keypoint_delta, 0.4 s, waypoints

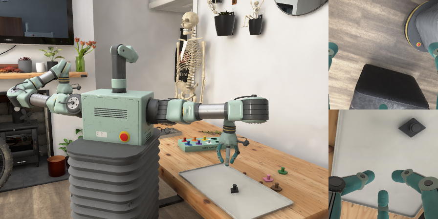R 314 504 1191, 0 100 0, -96 0 -29, 32, tips 0 -24 146, 21 12 147, -21 12 147. L -574 322 1508, 0 100 0, 97 0 -25, 142, tips 0 82 147, 71 -41 147, -71 -41 147. Base. Camera 609, 0 21 98, 100 -2 0

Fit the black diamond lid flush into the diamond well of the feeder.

R516522406504500501496500499t500500500i500500499m500500500 L500500500500500500500500500 B500500500
